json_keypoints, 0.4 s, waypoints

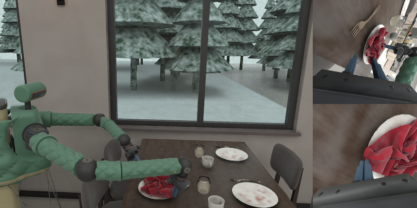R 698 -893 36, -10 26 -96, -33 90 28, 2. L 639 -567 84, 14 -78 -62, 10 -61 79, 41. Camera -31 -1874 843, 51 83 -23, 85 -52 1
{"right": {"points": [710.4, -924.6, 151.3, 702.0, -903.0, 33.1, 694.9, -883.4, 39.2]}, "left": {"points": [622.7, -474.0, 158.0, 642.5, -585.5, 108.0, 636.5, -548.8, 60.3]}}

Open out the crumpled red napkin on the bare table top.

{"right": {"points": [709.8, -870.7, 251.8, 706.5, -862.7, 131.6, 698.8, -841.5, 135.4]}, "left": {"points": [617.8, -419.8, 193.8, 632.1, -533.9, 148.1, 651.5, -497.7, 103.7]}}
